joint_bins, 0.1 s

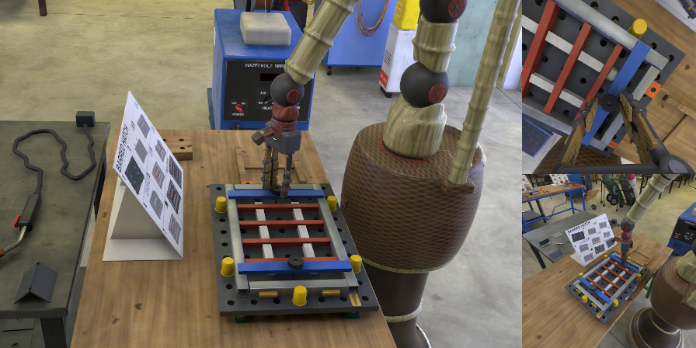R joints -14 0 40 112 0 27 161, 429 102 103, 0 0 -100, 54 -84 0, 46. Torso joints 290. Base. Camera 695 1383 933, -14 -84 -52, -99 12 7

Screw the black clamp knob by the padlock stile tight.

128 127 127 128 128 129 128 89 128 128 128 128
